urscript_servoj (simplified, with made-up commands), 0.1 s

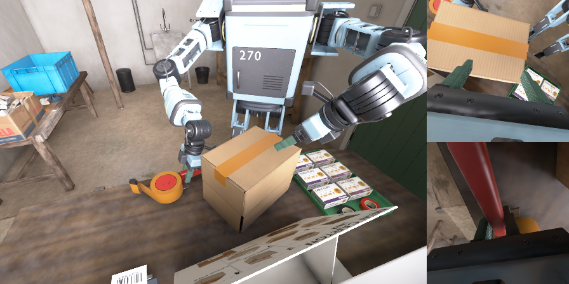R joints 75 23 -91 71 52 -75 -78, 552 -192 23, 21 -22 -95, 72 70 0, 22. L joints 100 26 -95 55 130 -88 -95, 543 143 266, -33 -52 -79, -85 53 0, 93. Torso joints 503. Base. Camera 1029 85 586, -76 -26 -59, -31 95 -2
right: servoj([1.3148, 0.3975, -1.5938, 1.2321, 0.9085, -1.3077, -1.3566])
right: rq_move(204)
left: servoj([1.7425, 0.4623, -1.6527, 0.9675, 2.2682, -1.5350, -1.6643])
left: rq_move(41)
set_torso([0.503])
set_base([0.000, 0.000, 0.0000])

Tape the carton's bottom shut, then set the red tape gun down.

right: servoj([1.3064, 0.3899, -1.5979, 1.2149, 0.9047, -1.2907, -1.3560])
right: rq_move(128)
left: servoj([1.7412, 0.4612, -1.6527, 0.9648, 2.2687, -1.5357, -1.6660])
set_base([0.000, 0.000, 0.0002])
